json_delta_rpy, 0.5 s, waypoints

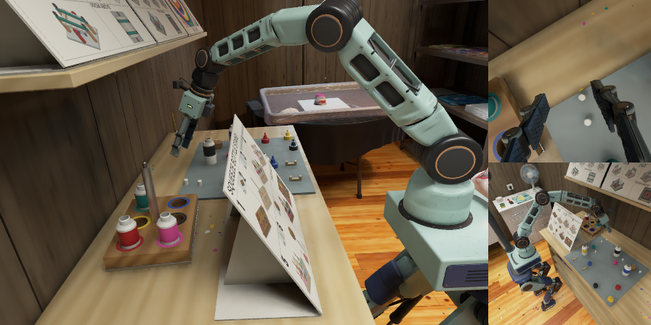R 662 -291 999, 45 -11 -89, -27 -96 -2, 60. Base. Camera 432 651 1342, 4 -92 -40, -100 -1 -7

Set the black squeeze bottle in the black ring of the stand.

{"arm": {"position": {"x": -67.3, "y": -169.2, "z": -17.3}, "rotation": {"roll": 0.2, "pitch": 5.6, "yaw": -14.2}}, "base": {"forward": -0.1, "left": 0.1, "turn_left": 0.0}}
